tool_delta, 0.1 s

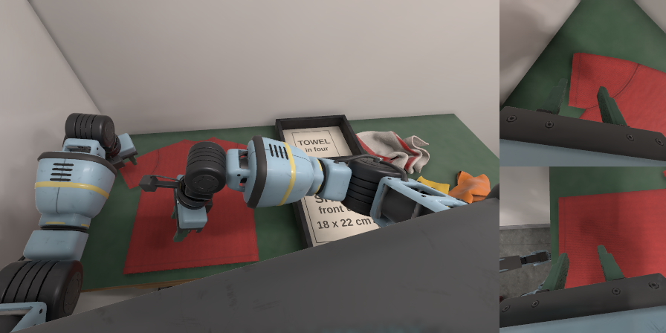R -167 502 217, -44 89 -13, -28 0 96, 47. L -378 538 424, -18 94 28, 85 0 53, 50. Base. Head -15 52. Camera 1399, 0 79 61, 100 0 0

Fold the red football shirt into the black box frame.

R526494533496506507495 L511502507501504497495
